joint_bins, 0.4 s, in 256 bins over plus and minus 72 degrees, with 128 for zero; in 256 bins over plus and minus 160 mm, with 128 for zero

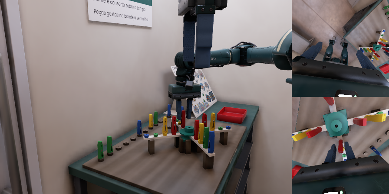R joints 60 84 -63 116 -94 89 -73, 364 -398 117, 0 -1 -100, 97 25 0, 28. L joints 141 14 -117 87 -40 85 -121, 415 34 362, 0 0 -100, 0 -100 0, 110. Torso joints 456. Base. Camera 492 433 387, 2 -97 -23, -100 -1 -1

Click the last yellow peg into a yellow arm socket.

134 128 134 127 134 139 128 65 128 128 128 128 128 128 128 255 128 128 128 128
